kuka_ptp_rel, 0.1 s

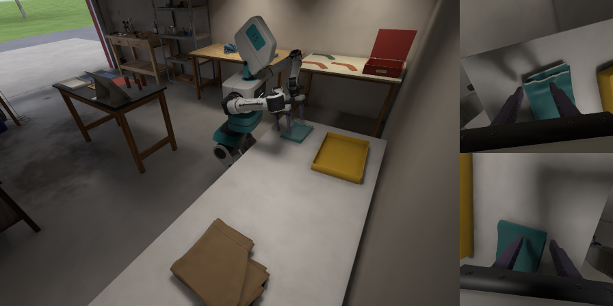R joints 108 14 -98 126 -91 84 25, 329 -21 68, 25 -3 -97, -96 7 -25, 64. L joints 124 47 -119 135 -90 69 160, 370 165 68, 24 -4 -97, 93 -26 24, 64. Torso joints 263. Base. Camera 644 -1311 872, -40 69 -61, 88 46 -5

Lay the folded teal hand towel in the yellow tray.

R: PTP_REL {A1 -0.14, A2 -0.12, A3 -0.16, A4 -0.08, A5 -0.25, A6 -0.02, A7 1.56}
L: PTP_REL {A1 -0.10, A2 -0.08, A3 -0.03, A4 0.60, A5 -0.64, A6 0.04, A7 2.31}
